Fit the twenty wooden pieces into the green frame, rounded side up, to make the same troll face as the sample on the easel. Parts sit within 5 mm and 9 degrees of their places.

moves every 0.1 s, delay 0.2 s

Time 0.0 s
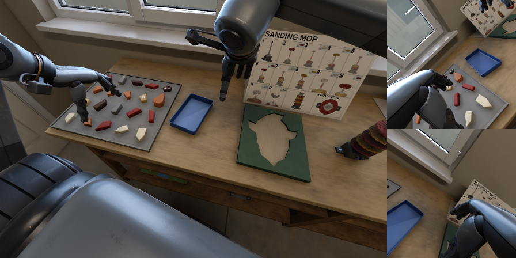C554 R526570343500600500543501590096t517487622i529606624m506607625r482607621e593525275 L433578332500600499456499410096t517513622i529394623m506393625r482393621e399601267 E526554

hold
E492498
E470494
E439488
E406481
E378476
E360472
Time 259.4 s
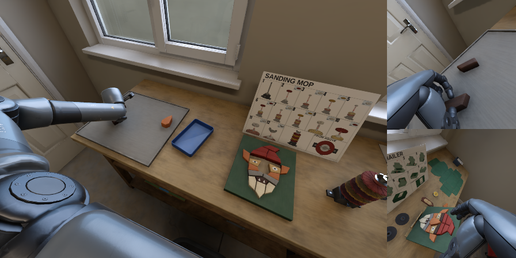C548 R676540277476597497585520451096t517487622i529606623m506607625r482607621e616509221 L396644396498600499585501447008t518472607i525439609m506456572r487460564e395552306 E522548

L500494500i499506497m500500497r500500497
L503484500
L508476501500499500500t500497499m500500497r500500497
L521473502500495500500
L536476501500493500500
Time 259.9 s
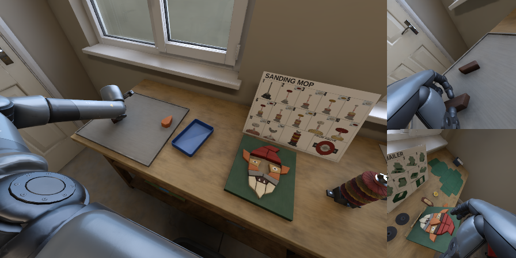C548 R676539277476597497585520451096t517487622i529606623m506607625r482607621e616509220 L398638396498600499585501448007t517471607i525439609m506456568r487459559e394549305 E522548

L550485500500492500500m500500497r500499498
L559493499500493500500e517510520
L563498496500496500500e519512520
L563499493m500499499r500498499e519512518
L562500489499502500500e519512516
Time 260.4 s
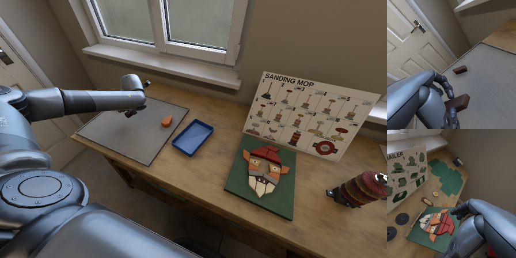C548 R676539277476597497585520451096t517487622i529606623m506607625r482607621e616509220 L425631396499600500591501458007t517472608i525439609m506456564r487459557e401552313 E522548

L562500487500505500500e520511516
L562500485500507500500e521512515
L561501483500508500500e521511514
L560499481500510500500t501495498i499507497
L559500479499512500500
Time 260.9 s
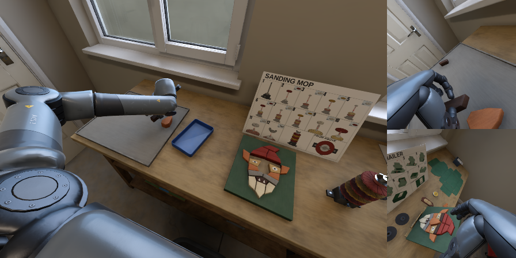C548 R676540277476597497585520451096t517487622i529606623m506607625r482607621e616509220 L458631388498600500587502450008t517472608i525440609m506455563r486457556e412558321 E522548

L559500477500514499500
L558501476500515499500e525509511
L557500475500516500500e527507511
L557500474500517500500e528507510
L556500473500517500500e530507509
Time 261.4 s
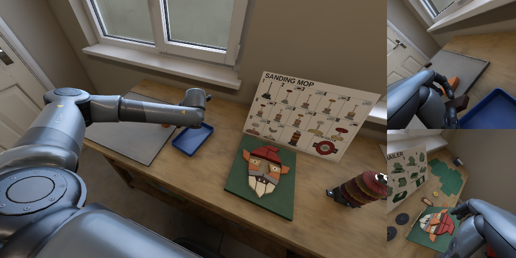C548 R676539277476597497585520451096t517487622i529606623m506607625r482607621e616509221 L491631376498600500570502429008t517472608i525440609m506455563r486457556e425564327 E522548

L556500472499518500500e530508507
L555499472499519500500e531506506
L554500471500520500500e532505505
L554500471500520499500e533503504
L555500471500520499500e535503502
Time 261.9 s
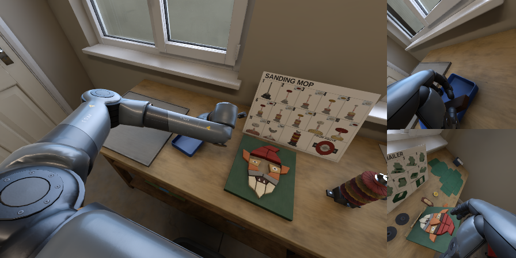C548 R676540277476597497585520451096t517487622i529606623m506607625r482607621e616509220 L521631361498600500542501409008t517472608i525440609m506455563r486457556e443567331 E522548

L555500473500520499500e537503500
L554501473500520500500e538503498
L555502474500519500500e539502496
L553505475499517499500e538501494
L545509480499514499500
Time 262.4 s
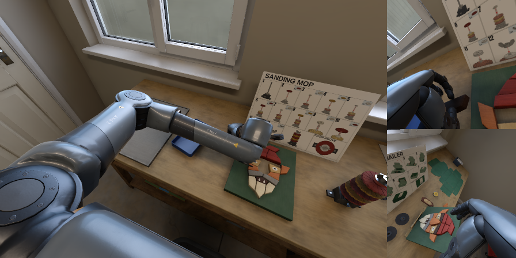C548 R676539277476597497585520451096t517487622i529606623m506607625r482607621e616509220 L551631345497600501506501400008t517472608i525440609m506455563r486457556e464569330 E522548

L534512486500510499500
L519511492500506499500
L506507497
L500504500
L499501501
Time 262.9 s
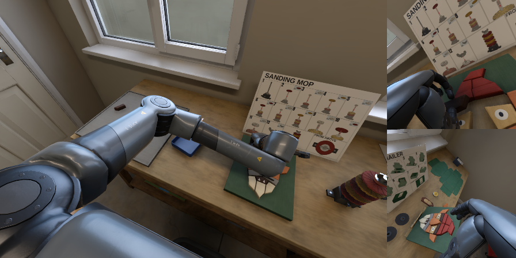C548 R676539277476597497585520451096t517487622i529606623m506607625r482607621e616509221 L566636338498600501489500401008t517472608i525440609m506455563r486457556e475571327 E522548

hold
hold
L500500500
L501502500500501500500
L501504500
L500505500
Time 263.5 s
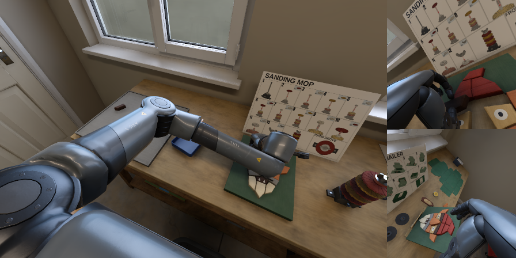C548 R676539277476597497585520451096t517487622i529606623m506607625r482607621e616509221 L567637339499600501489500401008t517472608i525440609m506455563r486457556e475571327 E522548

L500506500
L501506500
L501505500
L501505500
L500505500
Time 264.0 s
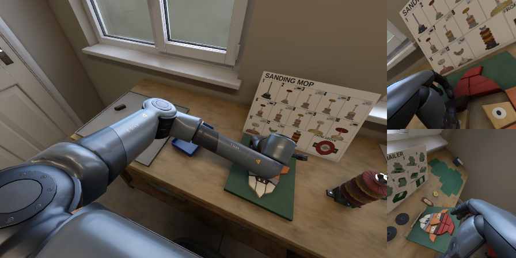C548 R676539277476597497585520451096t517487622i529606623m506607625r482607621e616509221 L567640339498600500488500401008t517472608i525440609m506455563r486457556e476572326 E522548

L499505500
L499505500t502495498
hold
hold
Li500506497
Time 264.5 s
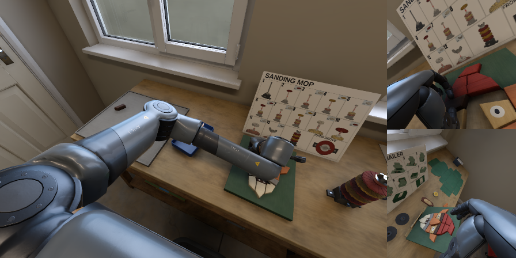C548 R676539277476597497585520451096t517487622i529606623m506607625r482607621e616509221 L567642339498600501488500401008t517472608i525440609m506455563r486457556e476574325 E522548

L500501500t501498499i500502499
Lt500501500i500499500
hold
L500498500t500502500i500497500
L499494500t500503500i500496500
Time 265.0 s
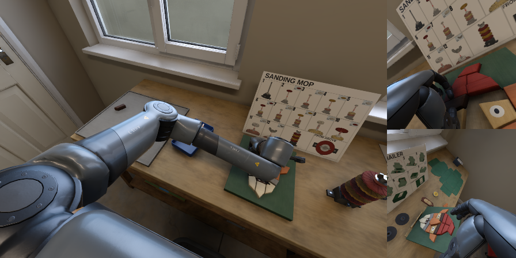C548 R676539277476597497585520451096t517487622i529606623m506607625r482607621e616509221 L567643339499600501488500401009t517473608i525440609m506455563r486457556e476574325 E522548

L496484502500501500500t500505500i501493500m500501502r500501502e494489506
L491477504500503500500t500506500i501491500m500500506r500501505
L477476510500506500500t500503499m500499507r500501506
L462480518500509500500m500500506r500501505
L451486524500511500500i500499500m500500505r500501505e442482512
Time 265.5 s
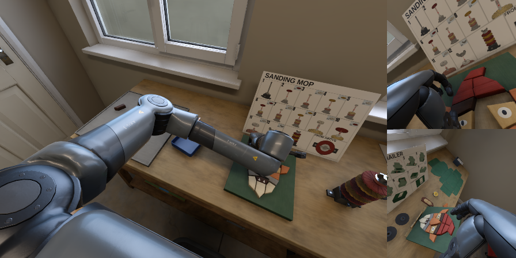C548 R676539277475597497585520451096t517487622i529606623m506607625r482607621e615509221 L562634341499600501484500401020t517479608i526430609m506456568r487458560e469569329 E522548

L446491527500511500500m500501504r500501504e437479507
L443496528500509500500m500500503r500501504e438482500
L443499528499506500500m500500502e439485493
L443499528499504501500e446484489
L443499529e449483485
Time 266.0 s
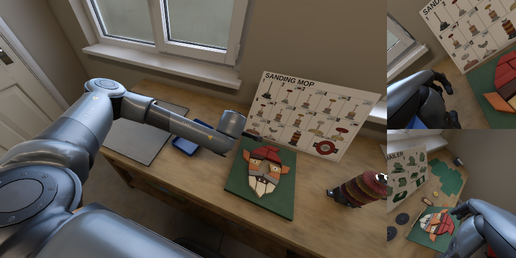C548 R676539277475597497585520451096t517487622i529606623m506607625r482607621e616509221 L533630355499600500467500406020t517479607i526429609m506456574r487460567e436559331 E522548

L443499529500499500500e456485483
L444499529500497500500e460484481
L443500529500495500500e465485480
L443500529500493500500e469487480
L443499529500491500500e475486481
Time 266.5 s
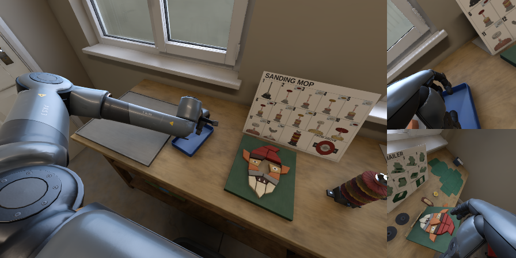C548 R676539277475597497585520451096t517487622i529606623m506607625r482607621e616509221 L502629371499600500469499405020t517479607i526429609m506456575r487460567e413551322 E522548

L444499528500489500500
L444500528500488501500
L443500528500487501500
L443500528500485500500
L443499528500484500500
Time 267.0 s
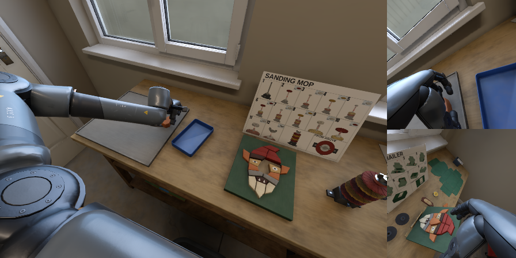C548 R676539277476597497585520451096t517487622i529606623m506607625r482607621e616509221 L471630386498600499489499401020t517479607i526429609m506456575r487460567e401545313 E522548

L443500528500483500500e495495494
L444500527500482500500e498494497
L444500527500482501500
L444500526500481501500
L444500525501480500500
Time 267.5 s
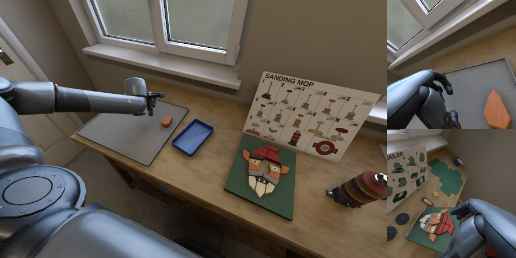C548 R676539277476597497585520451096t517487622i529606623m506607625r482607621e616509221 L440629402499600498521499402020t517479607i526429609m506456575r487460567e399543310 E522548

L444501525501479500500
L444502525500478501500
L445503524500478501500
L447507523501479501500
L451512521501480501500e521517519
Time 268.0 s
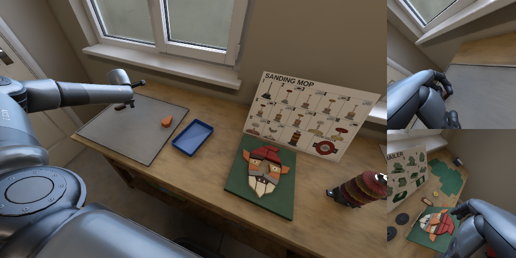C548 R676539277476597497585520451096t517487622i529606623m506607625r482607621e616509221 L410630415499600498558499418020t517479607i526429609m506456575r487460567e402547314 E522548

L462517516500485501500e523520518
L476519511500490501500
L488517505
L496510502501498501500
hold
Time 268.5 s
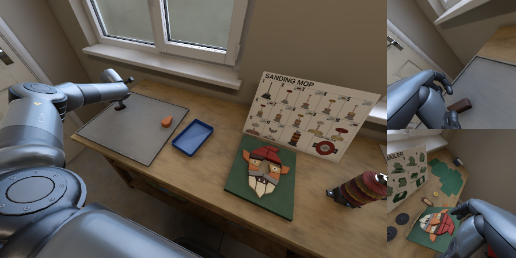C548 R676540277476597497585520451096t517487622i529606623m506607625r482607621e616509220 L392638423499600498576500435020t517479607i526429609m506456575r487460567e412558321 E522548

hold
hold
hold
L500506500t500495500i500505500
L500511500
L501512500i500505500
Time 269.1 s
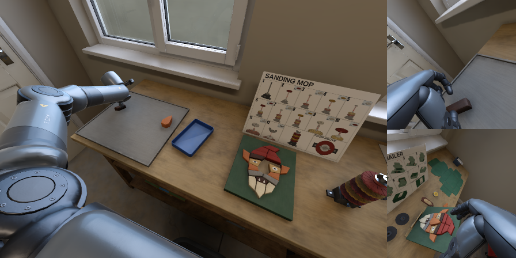C548 R676540277476597497585520451096t517487622i529606623m506607625r482607621e616509220 L392639423498600499576501435020t517478607i526429609m506456575r487460567e413559321 E522548

L501510500i500505500
L500506500t500499500i500505500
Lt500499500i500505500
Lt500497500i500505500
Lt500496500i500505500
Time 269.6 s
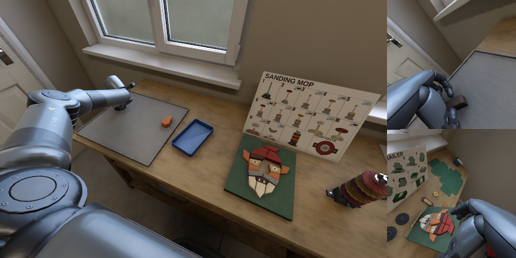C548 R676540277476597497585520451096t517487622i529606623m506607625r482607621e616509220 L392644423498600499576501435010t517473607i525437609m506456575r487460567e415562322 E522548

Lt500496500i500505500
Lt500501500i500501499
Lt500499499i500502498m500500499r500500499
Lt501497498i500503497m500500497r500500497
Li500503499
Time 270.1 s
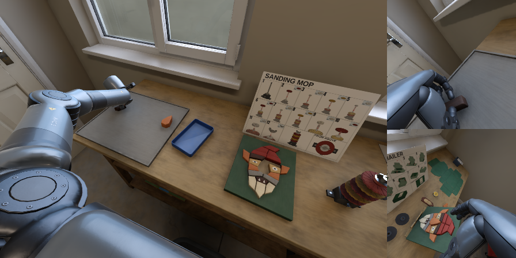C548 R676540277476597497585520451096t517487622i529606623m506607625r482607621e616509220 L392644423498600499576501435006t517471608i525442609m506456575r487460567e415562322 E522548

Lt501496499i500504499m500500497r500500497
Lt500495498i499506498m500500497r500500497
Lm500500497r500500497
Lt500494498m500500497r500500497
hold
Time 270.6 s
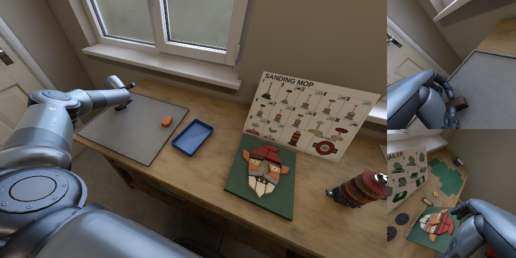C548 R676540277476597497585520451096t517487622i529606623m506607625r482607621e616509221 L392644423498600499576501435005t517471608i525442609m506456570r487460562e415562322 E522548

Lm500500497r500500497
hold
hold
L500499500m500500497r500499498
L500495500
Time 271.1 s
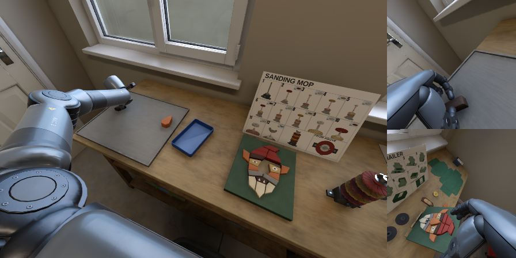C548 R676540277476597497585520451096t517487622i529606623m506607625r482607621e616509221 L392644423498600499576501435005t517471608i525442609m506456566r487460558e415562322 E522548

L502484499
L506475497500501500500m500499499r500498499
L519473491500504500500
L533476485500506500500
L545483479500508500500e482475486
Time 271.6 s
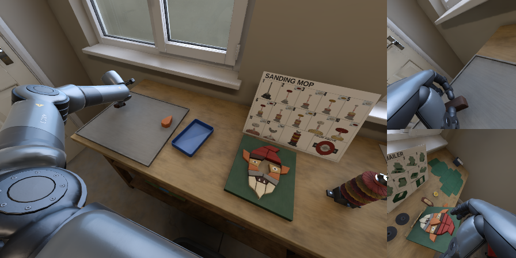C548 R676540277476597496585520451096t517487622i529606623m506607625r482607621e616509220 L396636421498600499574501433006t517471608i525442609m506455563r486457556e409555319 E522548

L553491475500510499500e487479488
L557497473500510499500
L558500472499510500500
L559499473499511500500
L558501473499511499500
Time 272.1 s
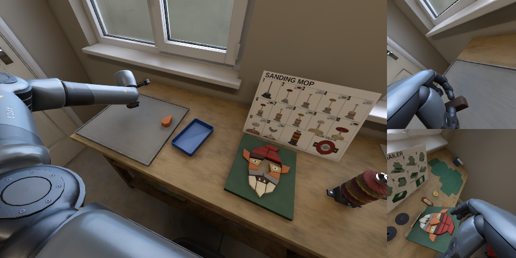C548 R676539277475597497585520451096t517487622i529606623m506607625r482607621e616509221 L424630408498600500562502422006t517471608i525442609m506455563r486457556e402545313 E522548

L558501473499511499500
L558501473499511500500e506502506
L558501473500510500500e509501509
L558501473500510500500
L558500473499511500500
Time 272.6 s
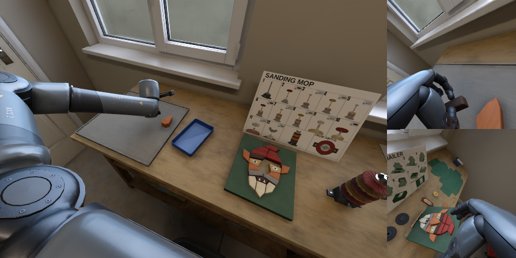C548 R676539277476597497585520451096t517487622i529606623m506607625r482607621e616509220 L455631393498600500545501411006t517471608i525442609m506455563r486457556e404546315 E522548

L557500473499511499500
L557500473500510499500e519509515
L557500472500510500500e525508517
L557500472500511500500e526510516
L557500473499511500500e530512516
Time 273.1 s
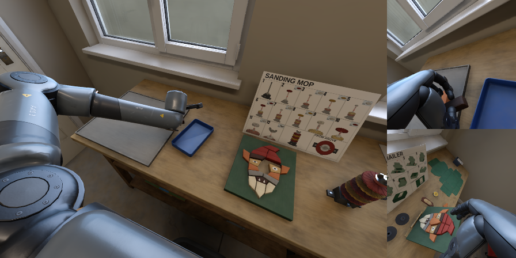C548 R676540277476597497585520451096t517487622i529606623m506607625r482607621e616509220 L487631378498600500527501404006t517471608i525442609m506455563r486457556e414551323 E522548

L557501473499510500500e534512516
L558499473500510499500e537509515
L557501472500510499500
L557500473500511500500
L556499473500511500500
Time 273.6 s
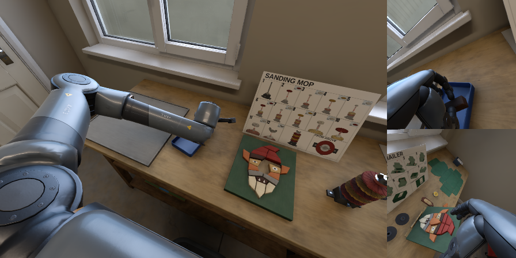C548 R676539277476597497585520451096t517487622i529606623m506607625r482607621e616509220 L518631363499600500507500400006t517471608i525442609m506455563r486457556e432557331 E522548

L557499472500510500500e544508505
L557500472500510500500e548504503
L557500472500511499500e548506499
L556501472500511499500e548507495
L556500472500510499500e548505492
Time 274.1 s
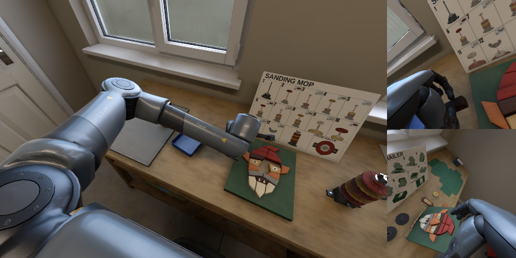C548 R676539277476597497585520451096t517487622i529606623m506607625r482607621e616509220 L549631348498600501487500401006t517471608i525442609m506455563r486457556e458562333 E522548

L555503472500510500500e548505488
L554505474500510500500e547507484
L546509478500508499500e540507483
L534511483500506499500t502494497e529507485
L519509490500504499500e515504491
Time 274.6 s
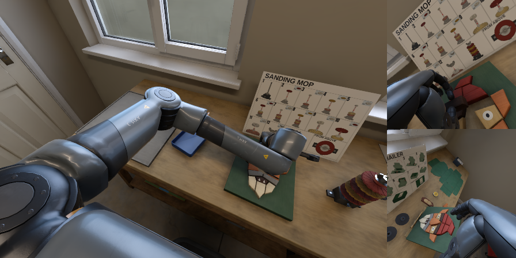C548 R676540277476597497585520451096t517487622i529606623m506607625r482607621e616509220 L578633334498600501470500405006t517471608i525442609m506455563r486457556e483565325 E522548

L507506496
L501503500
hold
hold
hold
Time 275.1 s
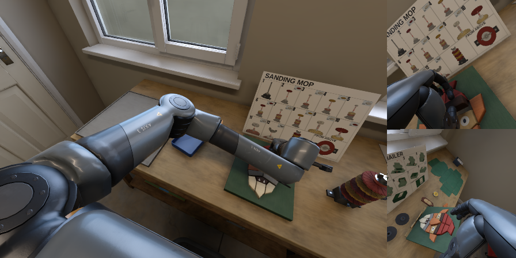C548 R676539277476597497585520451096t517487622i529606623m506607625r482607621e616509220 L584636331499600501466500406006t518470607i525442610m506455563r486457556e488566323 E522548

L500500500500501500500
L500502500500502501500
L499504500500503501500
L500505500500503500500
L500505501
L499505500
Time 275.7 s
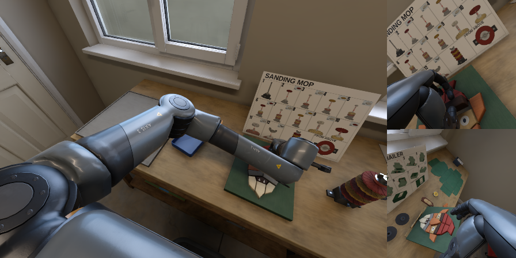C548 R676539277476597497585520451096t517487622i529606623m506607625r482607621e616509221 L583638331498600501463500407006t518470607i525442610m506455563r486457556e487567323 E522548

L499506500
L499506501
L500505501
L501505500500501500500
L501505499500502500500
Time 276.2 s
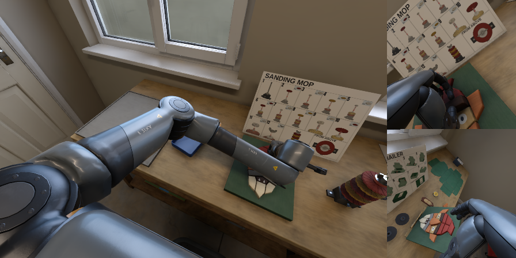C548 R676539277476597497585520451096t517487622i529606623m506607625r482607621e616509221 L583641332498600501463500407006t518470607i525442610m506455563r486457556e487568322 E522548

L500504499500502500500
L500502499
hold
hold
Lt501497499i500503498
L500501500t500499500i500501500
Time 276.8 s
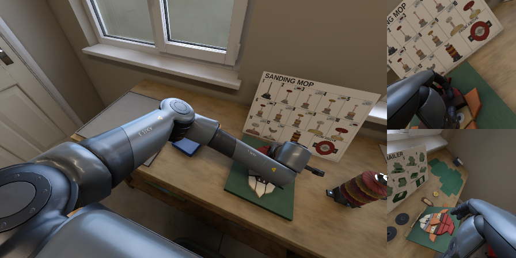C548 R676539277476597497585520451096t517487622i529606623m506607625r482607621e616509221 L584642331498600501460500408006t518470607i525442610m506455563r486457556e487569322 E522548

Lt500501500i500499500
Lt500502500i500498500
L500498500t500503500i500497500
L499494500t500504500i500496501
L497486501500499500500t500508500i501489500m500501504r500502504
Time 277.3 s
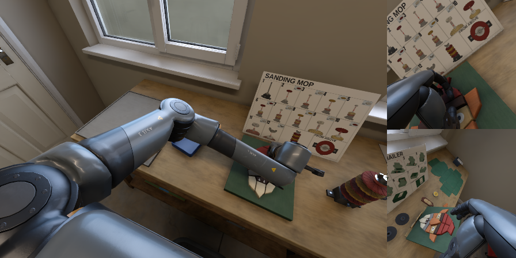C548 R676539277476597497585520451096t517487622i529606623m506607625r482607621e616509221 L584642331498600501460500408008t518472608i525440609m506455563r486457556e487569322 E522548

L492479503500498500500t500511501i502485500m500502507r500503506
L481476509500495500500t500513506i502482503m500501508r500502507e484486512
L468479516500491500500t500511506i501488504m500500507r500501506e475487515
L455487521500487500500t500505503m500500505r500500505e467493515
L448494524500485501500i500498501m500500503e459495514
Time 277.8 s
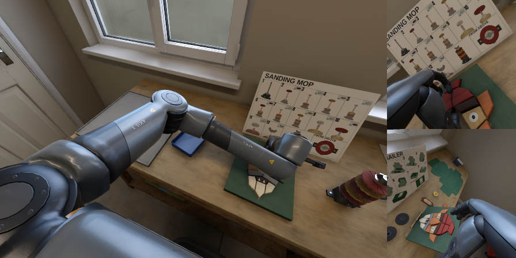C548 R676539277475597497585520451096t517487622i529606623m506607625r482607621e616509221 L576632335498600501468500405032t518487612i527421612m506456571r487460563e480564327 E522548

L445498526500484501500e458497511
L444500527500484501500e457498508
L444500527499484500500e457498505
L444500527499484500500e458496503
L444501527500484501500e460494501
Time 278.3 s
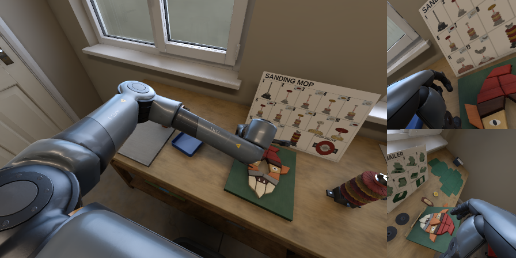C548 R676540277475597497585520451096t517487622i529606623m506607625r482607621e616509220 L547631349499600500496500400034t518488612i527419613m506456574r487460566e457563333 E522548

L444501526500484501500e461495498
L444500526500484501500e461495495
L445500527500484500500e465493494
L445501526500484500500m500500501e465493492
L445501526500485501500e468492491
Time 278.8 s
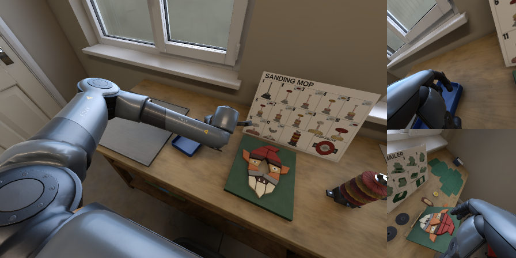C548 R676540277476597497585520451096t517487622i529606623m506607625r482607621e616509220 L516631363499600500526500403034t518488612i527419613m506456574r487460566e435559331 E522548

L446500527500485501500e470490490
L445500527500484500500e472491489
L445500527500484500500e475491489
L446501526500484501500
L447503526500485501500
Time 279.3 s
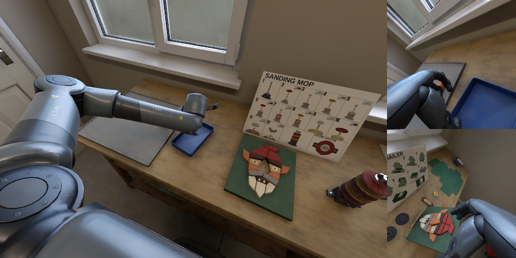C548 R676539277475597497585520451096t517487622i529606623m506607625r482607621e616509221 L486631378499600499553500415034t518488612i527419613m506456575r487460566e419554326 E522548

L450507525500486500500
L461512519500489500500
L473516513500492501500
L486513507
L496507503501499500500
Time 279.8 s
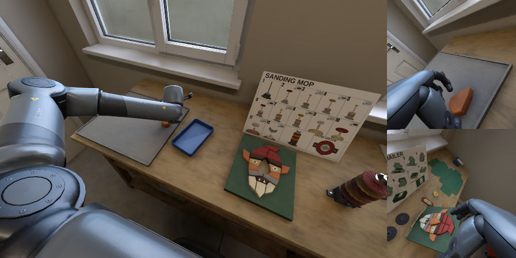C548 R676539277476597497585520451096t517487622i529606623m506607625r482607621e616509221 L463636389498600498571500430034t518488612i527419613m506456575r487460566e413554322 E522548

L500503500
hold
hold
hold
L500509500t500498496i500503496
L500516500t500496496i500505496e504505502
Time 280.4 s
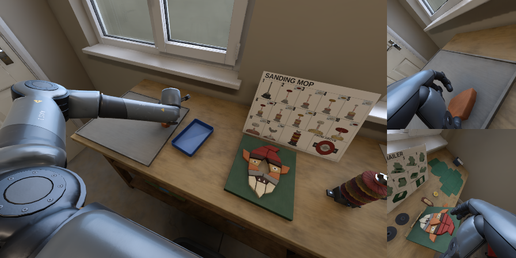C548 R676539277476597497585520451096t517487622i529606623m506607625r482607621e616509221 L462638390498600499572501430034t518488612i527419613m506456575r487460566e413555322 E522548

L500515500t500496496e504504502
L500509501t500495498i500504499
Li500505499
Lt500502500i500505499
Lt500499500i500501500
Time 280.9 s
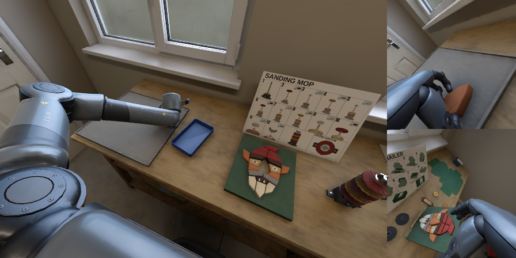C548 R676539277476597497585520451096t517487622i529606623m506607625r482607621e616509220 L462644390498600499572501430027t518483608i527424609m506456575r487460566e414558323 E522548

Lt500496499i500502499m500500498r500500499
Lt500492499i500503499m500500497r500500497
Lt500494499i500505498
Lt501494499i500506498m500500497r500500497
Lm500500497r500500497
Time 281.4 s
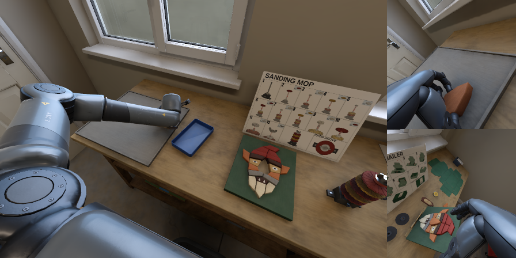C548 R676539277476597497585520451096t517487622i529606623m506607625r482607621e616509220 L462644390498600499572501430025t517482607i526426609m506456573r487460565e414558323 E522548

Lm500500497
L500498500t501495499i500505499m500500497r500500497
L501494500m500500497r500500497
L502484499500499500500t501496499m500500497
L505475496500497500500m500500497r500499497
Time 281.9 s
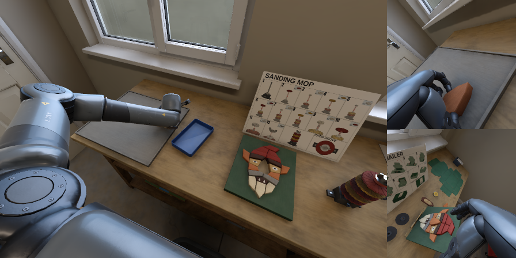C548 R676539277476597497585520451096t517487622i529606623m506607625r482607621e616509220 L462644390498600499572501430024t517482607i526426609m506456569r487459561e414557323 E522548

L515472489500492500500m500500497
L527475481500488500500
L539483474500486500500m500499498r500499499e525502514
L548492469499485500500e533507516
L553496467499489501500e537513515
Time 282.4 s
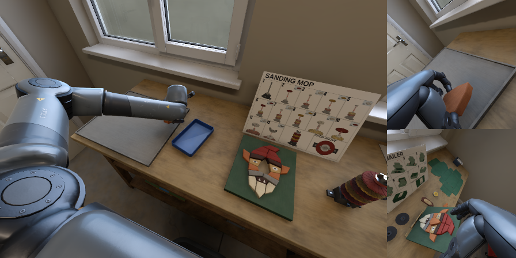C548 R676539277476597497585520451096t517487622i529606623m506607625r482607621e616509221 L471631384499600500581501441024t517482607i526426609m506456564r487458557e419555325 E522548

L555498467500494501500e539514513
L555500468500499500500e540512511
L555500468500503500500e540511508
L555499469500507500500e541509506
L556499469499510500500e544498505
